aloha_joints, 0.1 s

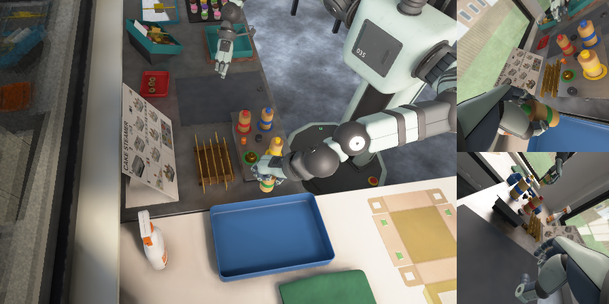R joints 147 73 21 113 30 -14 -100, 466 -312 119, 11 2 -99, 67 74 9, 26, tips 13 13 91, 13 66 91, 6 37 62, -8 34 55. L joints 118 26 47 64 26 -43 -86, 630 153 202, 0 0 -100, -47 88 0, 28, tips 13 -18 104, 20 -60 105, 6 -59 105, -9 -36 47. Torso joints 569. Base. Camera 968 436 929, -33 -46 -82, -84 54 4
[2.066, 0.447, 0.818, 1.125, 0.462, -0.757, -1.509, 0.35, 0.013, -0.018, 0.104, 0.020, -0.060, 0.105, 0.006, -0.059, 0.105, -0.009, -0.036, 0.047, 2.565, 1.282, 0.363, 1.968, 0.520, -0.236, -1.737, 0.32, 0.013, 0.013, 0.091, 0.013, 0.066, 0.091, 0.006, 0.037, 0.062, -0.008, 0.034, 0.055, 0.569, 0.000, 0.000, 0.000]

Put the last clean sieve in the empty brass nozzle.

[2.066, 0.446, 0.817, 1.125, 0.462, -0.757, -1.509, 0.17, 0.017, -0.045, 0.095, 0.018, -0.045, 0.101, 0.006, -0.048, 0.101, -0.009, -0.036, 0.048, 2.687, 1.360, 0.271, 2.072, 0.647, -0.333, -1.937, 0.32, 0.013, 0.012, 0.090, 0.013, 0.066, 0.091, 0.006, 0.037, 0.062, -0.008, 0.034, 0.055, 0.569, 0.000, 0.000, 0.000]
